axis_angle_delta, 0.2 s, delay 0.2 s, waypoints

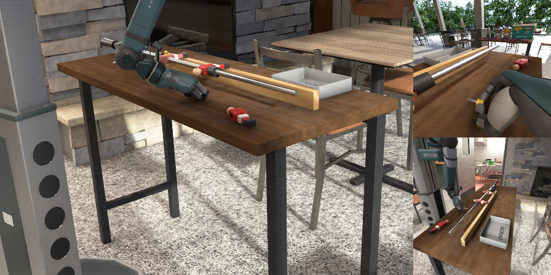R 348 -263 5, 68 0 -73, 0 -100 0, 2, tips 18 34 106, 19 56 108, 6 45 64. Base. Camera -785 -1286 442, 70 62 -34, 65 -76 -6

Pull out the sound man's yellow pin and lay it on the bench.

position: -0.1 -0.1 -0.8; rotation: -0.26 0.95 -0.15 0.3; gripper: 0.5; thumb: 0.0 -0.4 0.1; index: 0.0 0.3 0.0; middle: 0.0 0.0 0.1
base: 0.0 0.0 0.0
